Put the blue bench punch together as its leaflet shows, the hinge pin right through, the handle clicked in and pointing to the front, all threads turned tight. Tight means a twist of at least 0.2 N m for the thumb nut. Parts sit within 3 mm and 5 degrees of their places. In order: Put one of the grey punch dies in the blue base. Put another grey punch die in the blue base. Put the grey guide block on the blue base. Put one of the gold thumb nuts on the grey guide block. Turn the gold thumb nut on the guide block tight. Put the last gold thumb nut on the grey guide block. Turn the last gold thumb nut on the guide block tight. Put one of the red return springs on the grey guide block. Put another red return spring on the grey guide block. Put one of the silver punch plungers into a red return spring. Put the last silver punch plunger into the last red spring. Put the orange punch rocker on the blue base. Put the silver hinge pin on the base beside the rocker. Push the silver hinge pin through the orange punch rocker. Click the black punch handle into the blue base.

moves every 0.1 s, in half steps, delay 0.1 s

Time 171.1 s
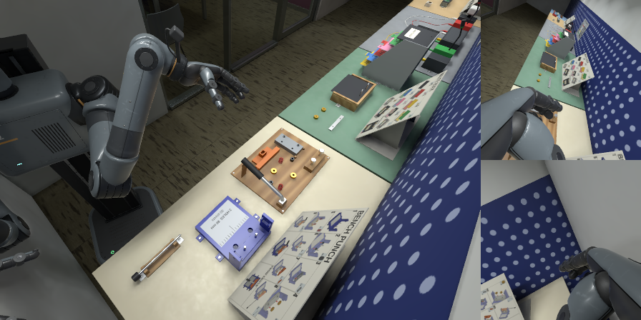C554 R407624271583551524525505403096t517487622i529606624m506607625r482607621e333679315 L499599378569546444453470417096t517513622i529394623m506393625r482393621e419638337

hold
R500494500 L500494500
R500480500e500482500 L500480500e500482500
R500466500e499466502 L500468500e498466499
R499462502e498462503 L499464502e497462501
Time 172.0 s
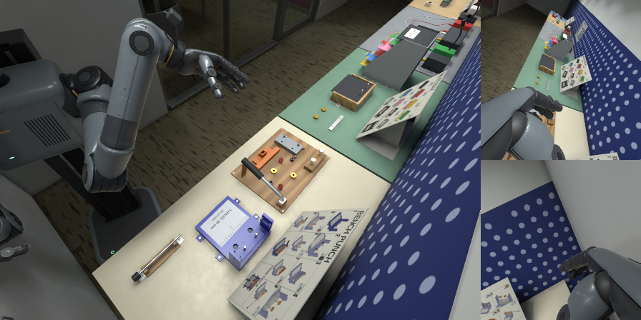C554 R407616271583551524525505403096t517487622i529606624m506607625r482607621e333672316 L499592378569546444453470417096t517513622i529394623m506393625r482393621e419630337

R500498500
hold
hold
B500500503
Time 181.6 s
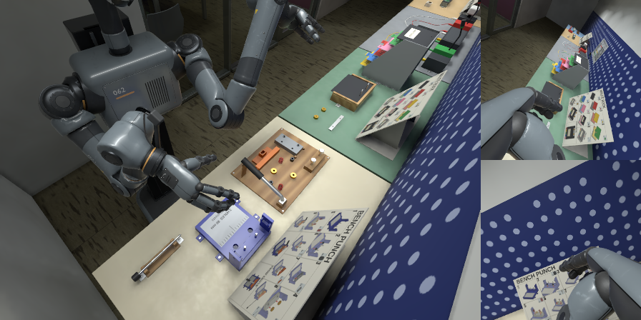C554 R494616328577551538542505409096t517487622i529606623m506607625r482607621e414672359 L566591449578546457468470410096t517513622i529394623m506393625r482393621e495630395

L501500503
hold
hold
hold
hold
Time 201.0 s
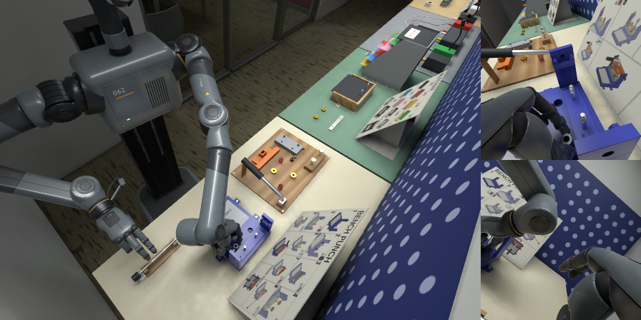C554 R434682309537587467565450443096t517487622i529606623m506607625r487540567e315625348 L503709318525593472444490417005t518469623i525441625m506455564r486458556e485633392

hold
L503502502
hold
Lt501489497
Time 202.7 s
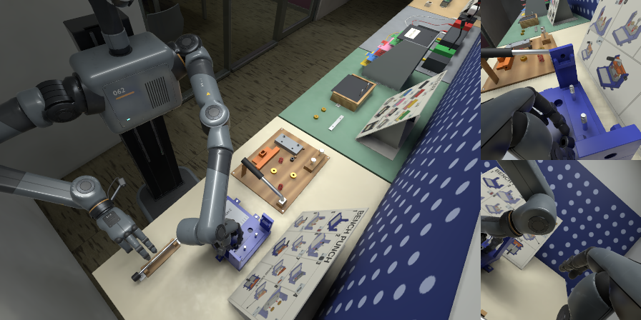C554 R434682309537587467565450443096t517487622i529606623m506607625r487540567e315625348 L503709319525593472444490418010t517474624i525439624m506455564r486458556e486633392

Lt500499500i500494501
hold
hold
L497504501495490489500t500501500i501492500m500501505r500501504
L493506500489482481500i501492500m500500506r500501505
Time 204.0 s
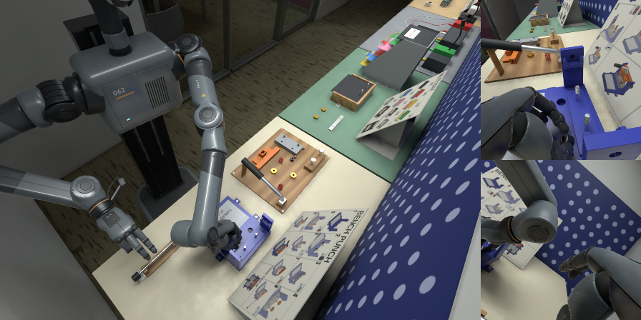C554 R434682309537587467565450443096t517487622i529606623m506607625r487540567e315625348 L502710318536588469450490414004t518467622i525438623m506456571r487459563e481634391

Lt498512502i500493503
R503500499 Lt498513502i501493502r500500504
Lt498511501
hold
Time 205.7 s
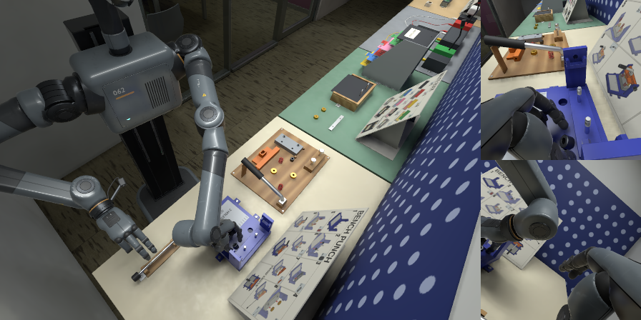C554 R434682309537587467565450443096t517487622i529606623m506607625r487540567e315625348 L503709318535588469455487412017t517477624i526430625m506456575r487460567e482634391

L500504500503502499500t500497500i500502500
L502504501505504496500t500494500i499506500
Li499506500
Lt500495500i499507500
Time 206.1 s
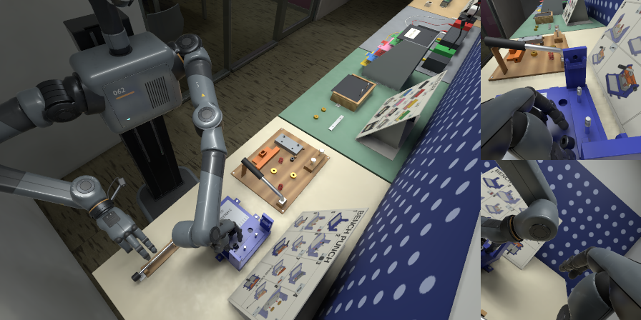C554 R434682309537587467565450443096t517487622i529606623m506607625r487540567e315625348 L503709319536588471454490412014t517474624i525432625m506456575r487460567e480634390

L498500499t500495500i499507500
L498498499t500495499i499507499
L500492500t500494499i499507499
L499488502t500497499i499504499
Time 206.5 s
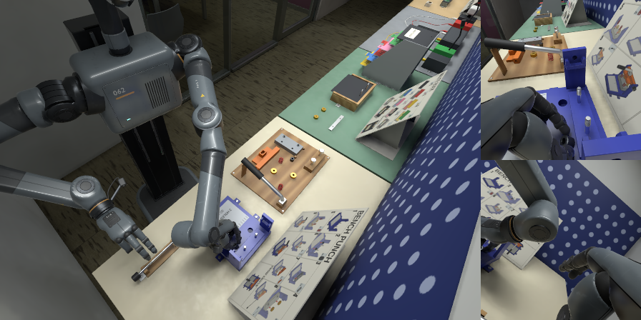C554 R434682309537587467565450443096t517487622i529606623m506607625r487540567e315625348 L503709318536588471453490412005t517469624i525440626m506456575r487460567e480634390

L498486503t501494499i499507498m500500498r500500498
L498488503t501493498i499508497m500500497r500500497
L499492502t502491498
Li499508497m500500497r500500497
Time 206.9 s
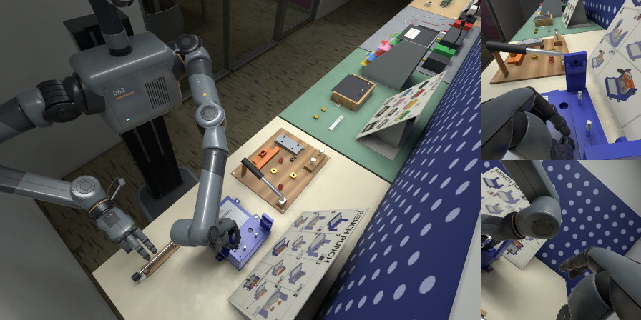C554 R434682309537587467565450443096t517487622i529606623m506607625r487540567e315625348 L502707319536588471453490412003t516468624i525441625m506456574r487460566e483632391

Lt501493498i499507498m500500497r500500497
Lm500500497r500500497
Lt499503501i500497502m500500505r500500504
Lt500500502i500500502
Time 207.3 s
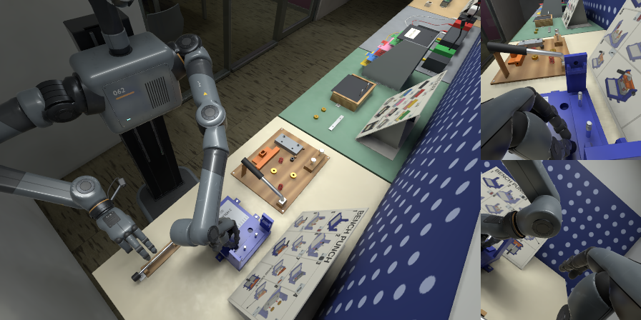C554 R434682309537587467565450443096t517487622i529606623m506607625r487540567e315625348 L502706319536588471453490412000t517461622i524449623m506456569r487459562e483632391

hold
Lt500504500i500497500
Lt500510500i501486501
Lt500514500i502484500
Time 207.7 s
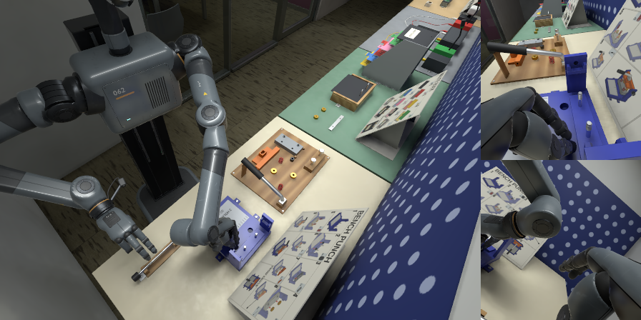C554 R434682309537587467565450443096t517487622i529606623m506607625r487540567e315625348 L502706319536588471453490412000t517462624i524448625m506456575r487459566e483632391

hold
hold
hold
hold
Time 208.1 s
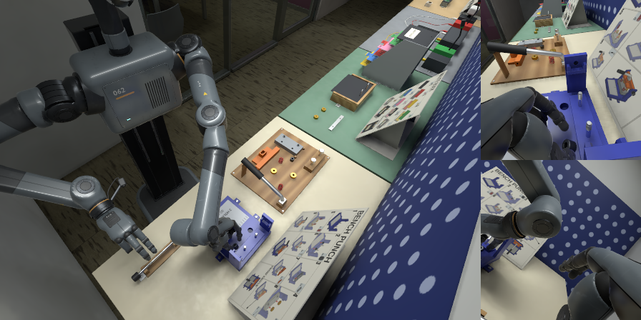C554 R434682309537587467565450443096t517487622i529606623m506607625r487540567e315625348 L502706319536588471453490412015t517475624i525432625m506456575r487459566e483632391

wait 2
L501506498
L501512498503500499500
L501514498
L501514498
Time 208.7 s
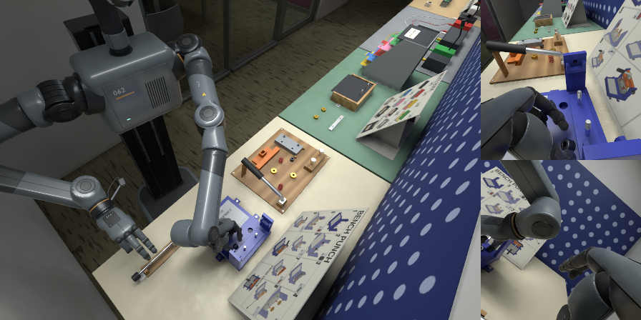C554 R434682309537587467565450443096t517487622i529606623m506607625r487540567e315625348 L502707319536589471453491412016t517476624i525432625m506456575r487459566e481633390

hold
hold
L500500500
hold
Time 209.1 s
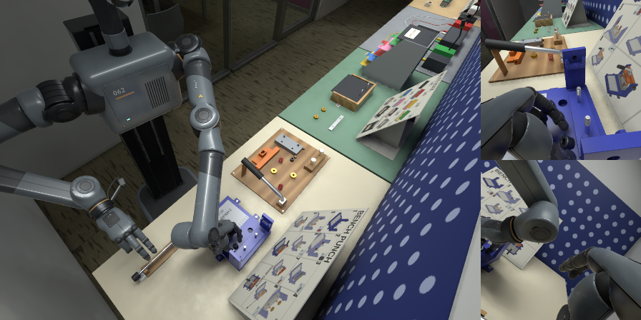C554 R434682309537587467565450443096t517487622i529606623m506607625r487540567e315625348 L503709318537589472453491412016t517476624i525432625m506456575r487459566e478634390

Lt500496500i500504500
Lt500494500i499506500
L498502499t500494500i499506500
Lt500495500i499506500
Lt500495500i500506500
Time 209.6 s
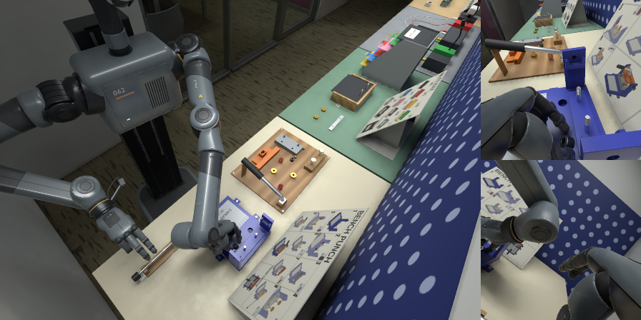C554 R434682309537587467565450443096t517487622i529606623m506607625r487540567e315625348 L503709318537589472453491412010t517473624i525436625m506456575r487459566e478634390

L502502501t499495500i499507500
Lt499494499i500501499
Lt500497499i500505498
Lt500493498i499508497m500500499r500500499
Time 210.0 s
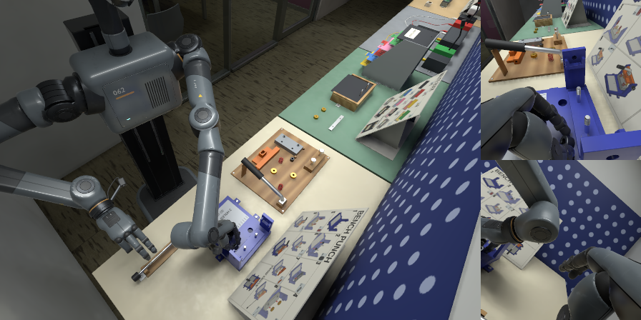C554 R434682309537587467565450443096t517487622i529606623m506607625r487540567e315625348 L502709318537589471453491412004t517469624i525441626m506456575r487459566e478634390

Lt501490497i499513496m500500497r500500497
Lt501487496i499514495
Lm500500497r500500497
Li499511496m500500497r500500497
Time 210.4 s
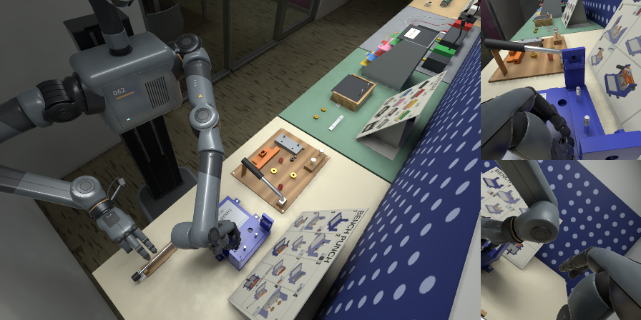C554 R434682309537587467565450443096t517487622i529606623m506607625r487540567e315625348 L503709318537589471453491412002t517468624i524443625m506456573r487459564e478634390

Lm500500497
Lm500500497r500500497
hold
Lm500500497r500499497
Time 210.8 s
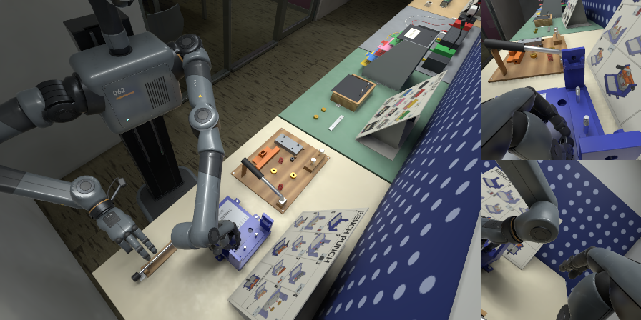C554 R434682309537587467565450443096t517487622i529606623m506607625r487540567e315625348 L503709318537589471453491412002t517467623i524443625m506456569r487459560e478634390

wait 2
Lt501494498i500506498
Lt500501500i500501500m500500501r500501501
Li500499500
Lt500501500i500498500
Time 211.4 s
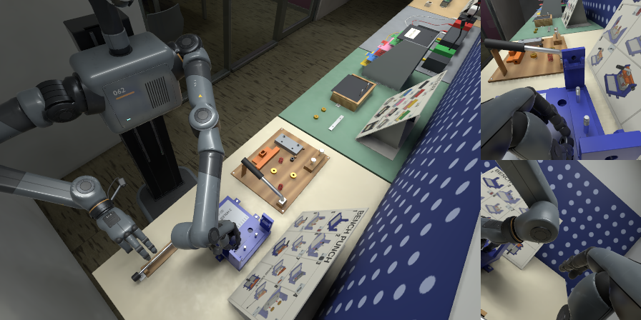C554 R434682309537587467565450443096t517487622i529606623m506607625r487540567e315625348 L503709318537589472453491412003t517468624i524442625m506456566r487459558e478634390

Lt500502500i500498500
Lt499503500i500498500
Lt499509500i501490499m500500503r500500503
Lt499516500i501483499m500500505r500500505
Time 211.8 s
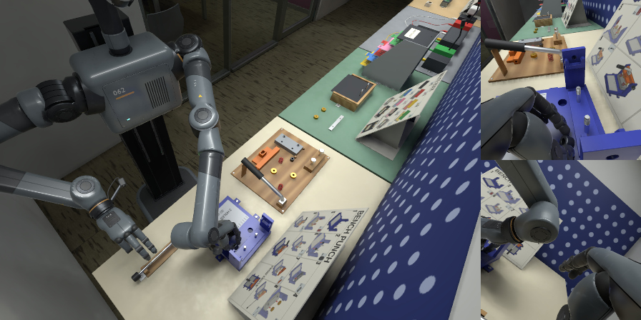C554 R434682309537587467565450443096t517487622i529606623m506607625r487540567e315625348 L502709318537589472453491412006t517470624i525440625m506456567r487459559e478634390

Lt500520499i502480498m500500505r500500506
Lt500517499i501488500m500500504
Lt500503500i501493500m500500503r500500503
Lt500496501i500499501
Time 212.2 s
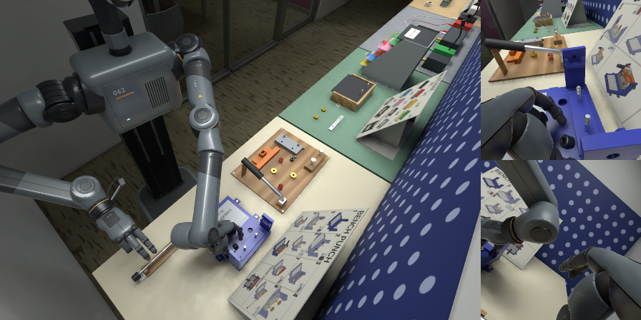C554 R434682309537587467565450443096t517487622i529606623m506607625r487540567e315625348 L502709318537589472453491412031t517487623i526423624m506456572r487460564e478634390

Lt501483499i499512499m500500499r500500499
Lt502473495i498524495m500500497r500500497
Lt503469492i498530492
Lt500510501i501492502m500500502r500500502
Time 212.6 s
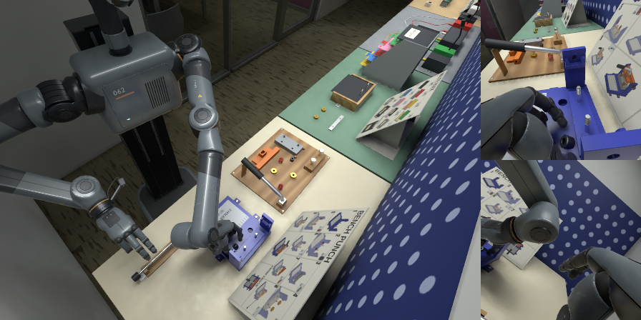C554 R434682309537587467565450443096t517487622i529606623m506607625r487540567e315625348 L502710318537589472453491412014t517474622i525432623m506456573r487459565e478634390

Lt499520504i502481505
Lt498523503i502478504
Lt499509501i501492501
Lt500501500
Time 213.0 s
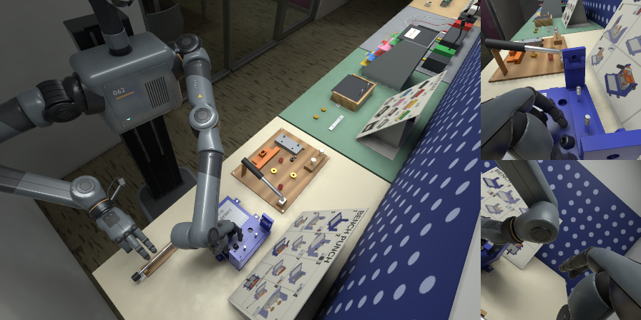C554 R434682309537587467565450443096t517487622i529606623m506607625r487540567e315625348 L502709318537589472453491412027t517484624i526425625m506456575r487460566e478634390

hold
Lt500498500
L500492500501502503500
L499472502503504507500i500499500
L497462505507508512500i500501500
